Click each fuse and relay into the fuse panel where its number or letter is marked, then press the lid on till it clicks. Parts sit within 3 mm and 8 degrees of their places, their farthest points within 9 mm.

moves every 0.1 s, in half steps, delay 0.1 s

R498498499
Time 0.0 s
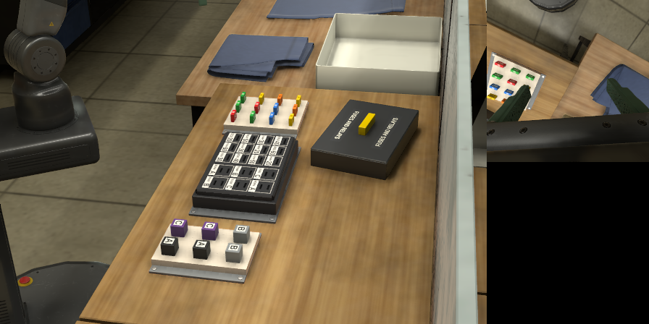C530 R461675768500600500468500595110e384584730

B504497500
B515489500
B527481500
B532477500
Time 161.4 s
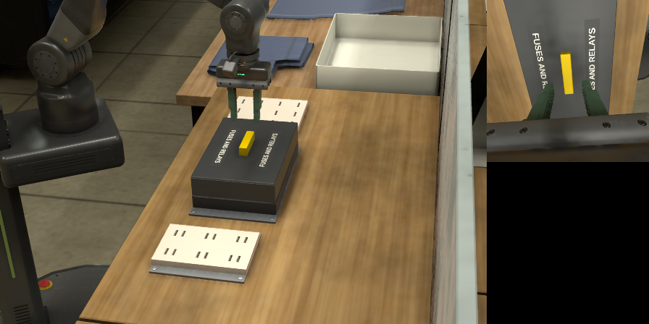C530 R492703645499600499403500523040e428595689

R499474502
hold
hold
hold
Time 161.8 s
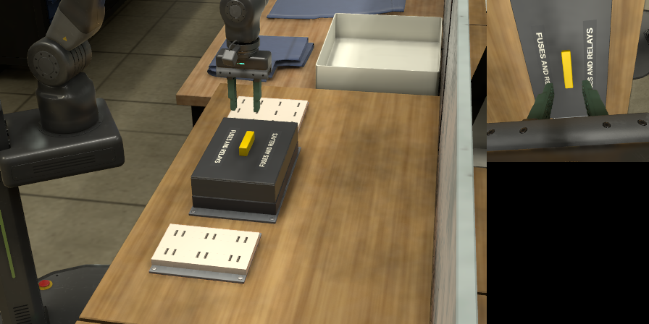C530 R492698645499600499403499523040e426593690

R497498501
hold
hold
hold
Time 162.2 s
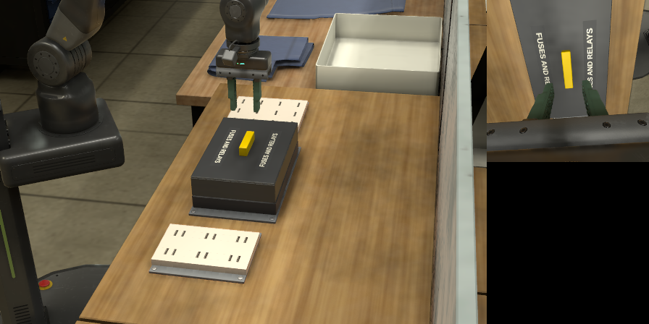C530 R492698645499600499403499523040e426593690

hold
hold
hold
hold
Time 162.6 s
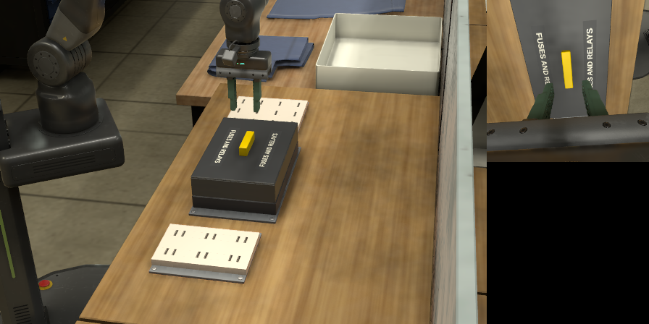C530 R492698645499600499403499523040e426593690

done
